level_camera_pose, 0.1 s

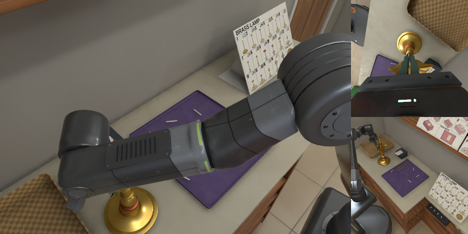R -142 579 325, 2 99 14, -98 0 17, 5. Base. Camera 835, 1 72 69, 100 -1 0
R464645331502599514402500517005 B500500500

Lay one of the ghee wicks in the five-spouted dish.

R464645331502599513402500517015
